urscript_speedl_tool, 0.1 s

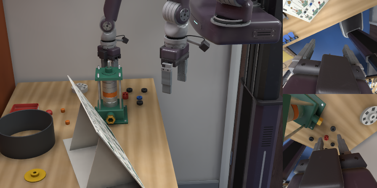R -143 718 1695, 1 100 0, -76 1 65, 48. L 99 537 1183, 0 100 0, 50 0 86, 94. Base. Camera 855, 0 44 90, 100 1 0

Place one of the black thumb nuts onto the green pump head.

speedl(in_tool([-0.049, 0.044, 0.190, 0.00, 0.01, -0.63]), a=5) # right
rq_move(125) # right
speedl(in_tool([0.000, 0.000, 0.000, 0.00, 0.00, 0.00]), a=5) # left
rq_move(0) # left
set_base([0.000, 0.000, 0.00])
